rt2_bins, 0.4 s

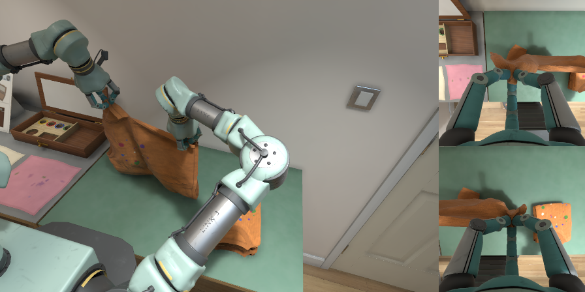R 547 -147 293, 41 0 -91, -46 -86 -21, 2, tips 0 -9 144, 8 4 143, -8 4 144. L 548 128 377, 41 0 -91, 46 -86 21, 3, tips 0 10 144, 9 -4 144, -8 -4 144. Base. Camera -70 -363 819, 76 13 -63, 25 -96 10

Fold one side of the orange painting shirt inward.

0 101 128 103 129 146 128 255 128 128 128 128 128 128 128 128 128 101 128 103 129 145 128 255 128 128 128 128 128 128 128 128 128 128 128 128
